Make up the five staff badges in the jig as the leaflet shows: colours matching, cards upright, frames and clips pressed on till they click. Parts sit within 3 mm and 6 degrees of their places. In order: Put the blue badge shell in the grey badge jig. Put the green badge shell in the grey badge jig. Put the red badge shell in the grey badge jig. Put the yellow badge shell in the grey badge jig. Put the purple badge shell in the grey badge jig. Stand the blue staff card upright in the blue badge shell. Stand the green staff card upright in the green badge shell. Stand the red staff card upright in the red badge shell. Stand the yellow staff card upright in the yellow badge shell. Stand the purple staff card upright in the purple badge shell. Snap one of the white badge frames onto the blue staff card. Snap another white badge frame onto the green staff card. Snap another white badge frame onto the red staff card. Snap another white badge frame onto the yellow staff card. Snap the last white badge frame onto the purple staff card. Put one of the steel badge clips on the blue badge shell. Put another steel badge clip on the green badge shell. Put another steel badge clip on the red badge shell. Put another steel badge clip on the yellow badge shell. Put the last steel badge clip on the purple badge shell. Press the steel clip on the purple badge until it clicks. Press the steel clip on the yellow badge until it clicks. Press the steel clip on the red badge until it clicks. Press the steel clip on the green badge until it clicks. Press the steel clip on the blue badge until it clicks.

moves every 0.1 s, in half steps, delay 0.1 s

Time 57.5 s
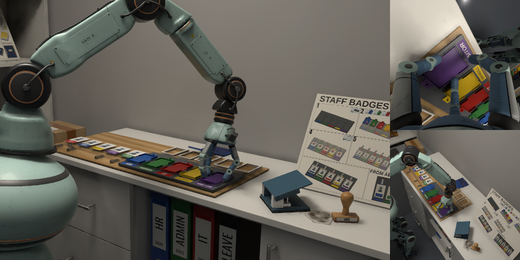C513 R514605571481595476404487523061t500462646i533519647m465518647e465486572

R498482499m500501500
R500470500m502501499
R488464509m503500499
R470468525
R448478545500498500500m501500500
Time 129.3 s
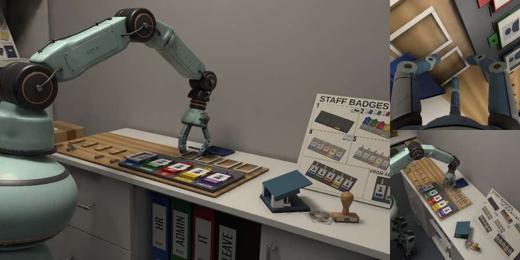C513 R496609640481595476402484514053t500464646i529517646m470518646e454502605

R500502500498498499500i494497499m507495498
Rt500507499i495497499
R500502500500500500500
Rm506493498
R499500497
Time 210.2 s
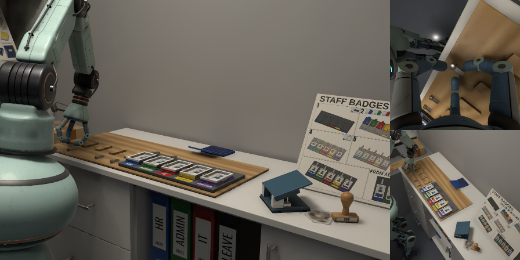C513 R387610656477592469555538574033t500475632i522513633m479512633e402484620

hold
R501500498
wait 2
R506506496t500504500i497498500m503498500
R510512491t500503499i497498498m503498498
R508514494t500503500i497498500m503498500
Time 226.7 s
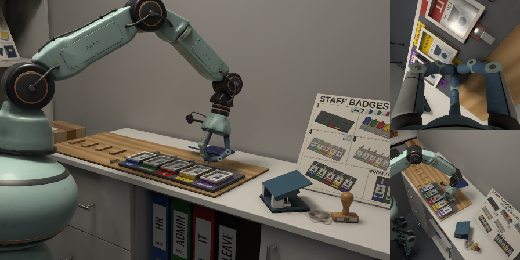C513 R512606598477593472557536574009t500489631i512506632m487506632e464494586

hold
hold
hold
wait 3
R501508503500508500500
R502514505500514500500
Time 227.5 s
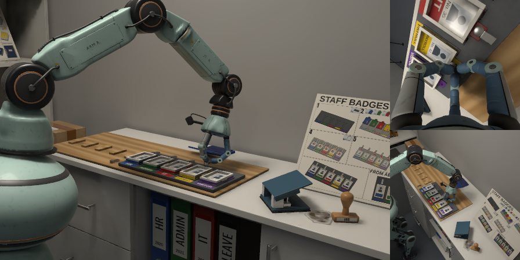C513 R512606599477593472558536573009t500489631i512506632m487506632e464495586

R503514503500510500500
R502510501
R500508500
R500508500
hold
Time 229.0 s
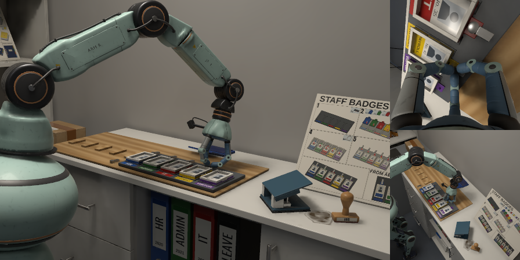C513 R512609599475593473562536570009t500489631i512505632m488506632e466497587

Rt500487502i509507500m491506500
Rt500490501
hold
hold
hold
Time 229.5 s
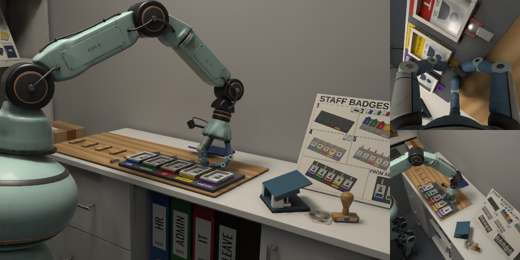C513 R512609599475593473562536570033t500475633i521512632m479512632e466497587

Ri501500500
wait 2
R500498500
R500494500
R500486500
R500480500
R498472499
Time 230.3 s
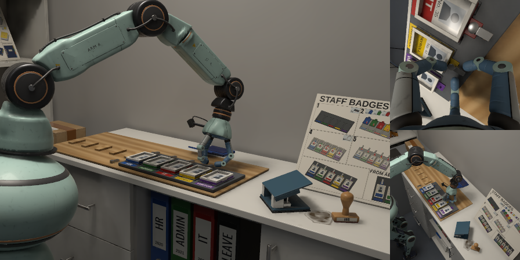C513 R512607599475593474562536570033t500475633i522512632m479512632e465496586

R496468501
R474474508498500499500
R445486517
R419494527497498497500
R403498530497496497500
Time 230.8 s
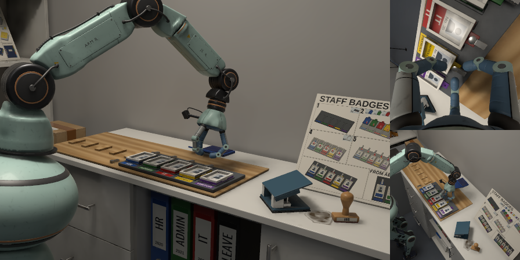C513 R504601602476593472562536569033t500475633i522512632m479512632e458487588

R394500531497498497500
R393500533497498497500
R396500531496498499500
R396500531494498498500
R395500533497498497500
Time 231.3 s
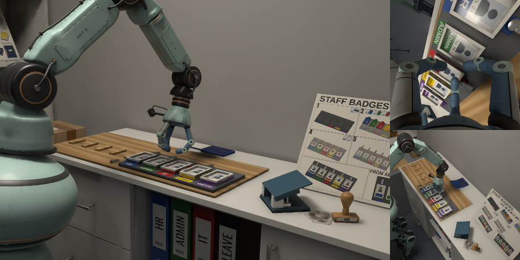C513 R472601611481593467561537570033t500475633i522512632m479512632e442477594

R398500532497498497500
R394500531497498497500
R394502531497498497500
R401510529496498499500
R407522529498498499500
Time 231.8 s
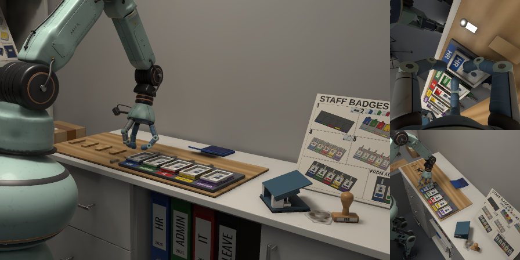C513 R446602619486592464561537570033t500475633i522512632m479512632e428472600

R426530523498498499500
R443534516
R470528508500500500500
R490518503
R502510501
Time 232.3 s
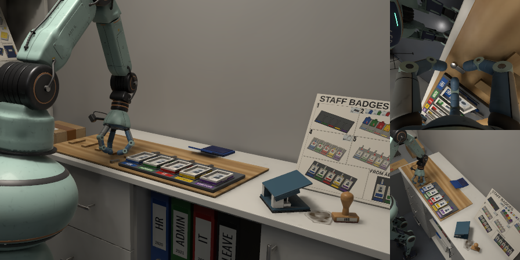C513 R431609623487592462561537570033t500475633i522512632m479512632e423476607

R502504501
hold
hold
hold
R506504494t500501499i499499499m501499499
R513510488t500503498i496498498m504498498
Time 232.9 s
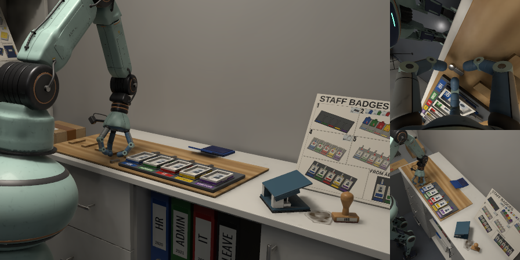C513 R431610623487592463561537570033t500475633i522512632m479512632e424477607

R510514489t500501500i499500500m501500500
R506514496t500502499i497499499m503499499
R503510499t500502500
R500506500t500502501i499499501m501499501
Rt500501500i499499500m501499500
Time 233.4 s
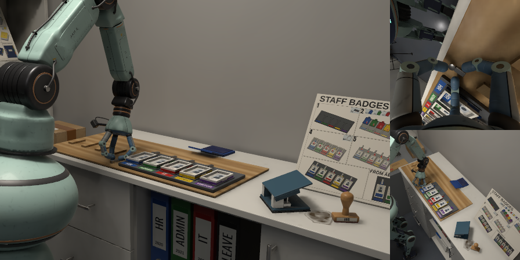C513 R433613621487592463561537570026t500478631i518511631m482510631e425478608

Rt500501500i498498500m502499500
Rt500502499i497498499m503499499
hold
Rt500505501i497498502m503498502
Rt500509502i497499502
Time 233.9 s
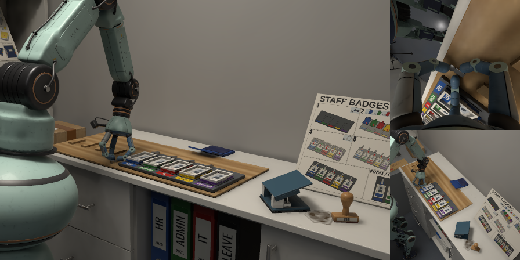C513 R433613621487592462561537570021t500481631i516509631m485509631e425478608

Rt500503501i497499501m503498501
Rt500504500i496498500m504498500
Rt500500499i498499499m502499499
Rt500503499i497498498m503498498
Rt500502498
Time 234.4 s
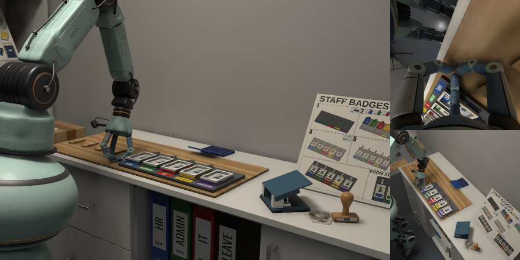C513 R433613621487592463561537570012t500487632i513507633m487507633e425478608

Rt500502499i496498498m504499498
hold
Ri496499498
hold
hold
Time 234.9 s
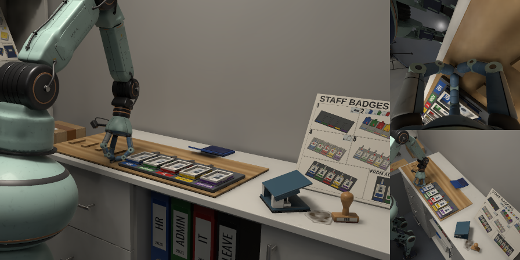C513 R433613621487592463561537570010t500489631i513506633m487506632e425478608

R500498500
R500496500
R500492500
R500486500
R500474500
R505464498
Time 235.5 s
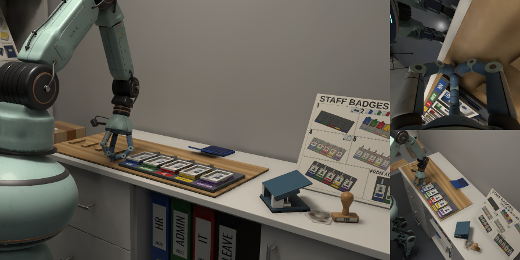C513 R433611621487592462561537570010t500489631i513506633m487506632e425476606

R525460490
R549462481
R572472475
R589486470501502503500
R595496465
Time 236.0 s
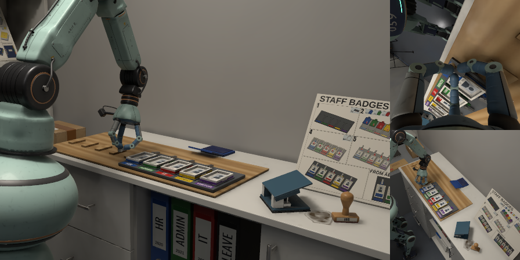C513 R446602617487592463561537570010t500489631i513506633m487506632e430472598

R595500465
R595500465501500498500
R595500463503500499500
R595500463502500501500
R597500466
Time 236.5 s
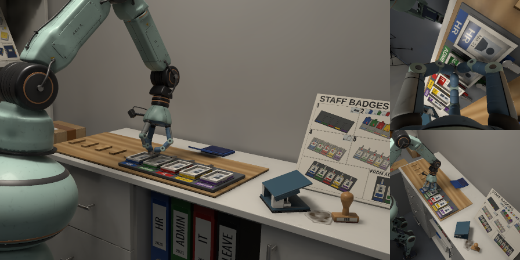C513 R472601607485592465561537570010t500489631i513506633m487506632e443476592

R592500467500500500500
R595500465
R593500465503500499500
R593500465
R597500464502500501500
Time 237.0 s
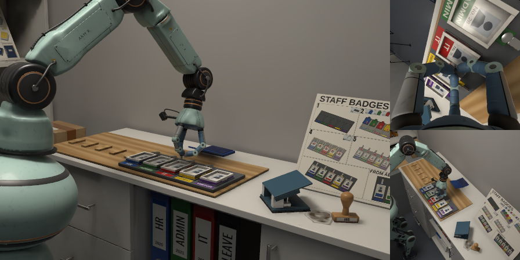C513 R498601598484593467561536571010t500489631i513506633m487506632e455483587

R595500465
R590500466
R583502470501502498500
R571512474
R551520482502500501500
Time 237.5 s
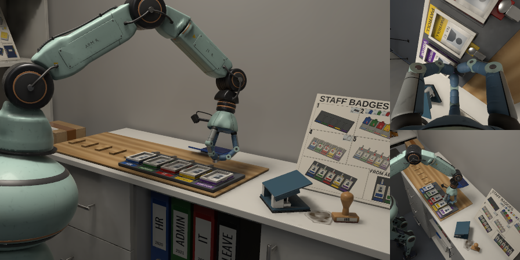C513 R522602589482593468561536570010t500489631i513506633m487506632e467496582

R527520490
R508516496
R500510500
hold
hold
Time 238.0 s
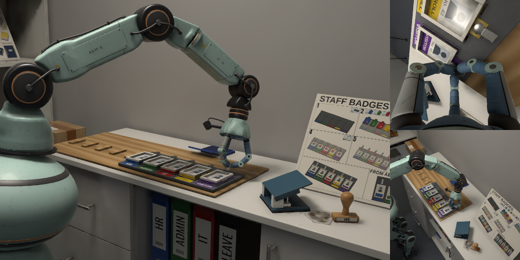C513 R527606587482593469561535571010t500489631i513506633m487506632e470500581

hold
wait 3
R501508503500504500500
R502516505498506499500
R502516505498504499500
R501512503
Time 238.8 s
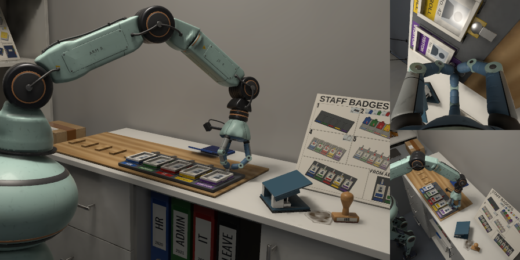C513 R527608587482593469563536569010t500489631i513506633m487506632e471502582

R500506500
R498506499
hold
R500502500
hold
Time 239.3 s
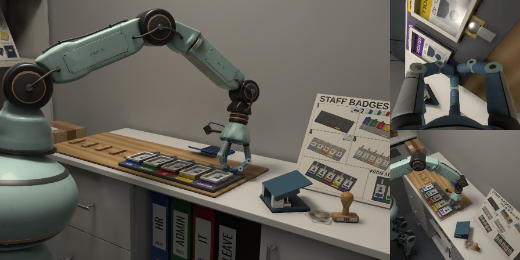C513 R527610588482593469563536569009t500489631i512506632m488506632e471503582

R500500500
hold
hold
Rt500499501i498500499m502500499
Rt500493502i503503500m497503500
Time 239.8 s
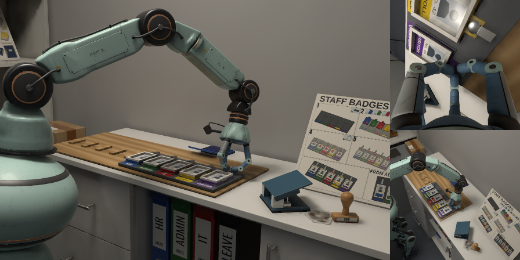C513 R527610588482593469563536569009t500489631i512506632m488506632e471503582

Rt500488502i507506500m492506500
Rt500487502i509507501m491506501
hold
Rt500496500i504502500
hold
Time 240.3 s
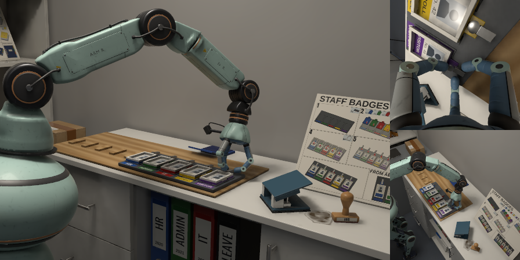C513 R527610588482593469563536569032t500476633i521512633m479512633e471503582

hold
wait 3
R500498500
hold
R500496500
R500490500
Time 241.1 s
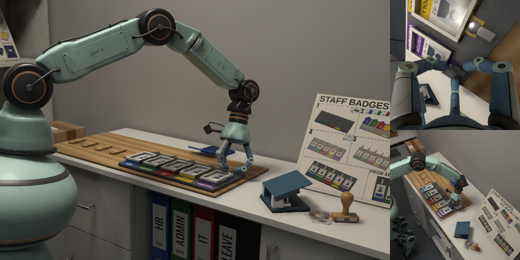C513 R527609588482593469563536569034t500475633i522512632m479512633e471503582

R500482500
R500476500
R500470500
R500466500
R500462500
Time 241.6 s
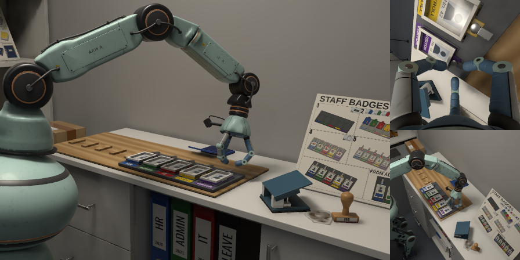C513 R527602588482593469563536569034t500475633i522512632m479512633e469499581

R500472500
R500488500
hold
R500500500
hold
Rt500504502i499500502m500500502
Rt500516506i499501510m501500510
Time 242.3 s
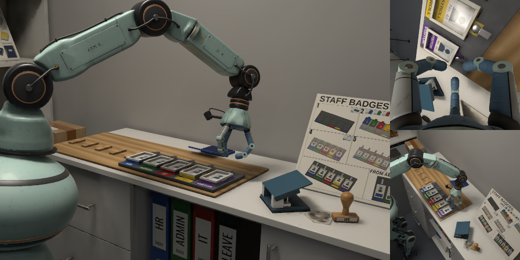C513 R527598588482593469563536569033t500475633i522512633m478512634e468497581

Rt500534507i494499518m505497518
Rt500546499i492499518m506496518
Rt500543490i492499512
Rt500525491i493499504m505496504
Rm504497501
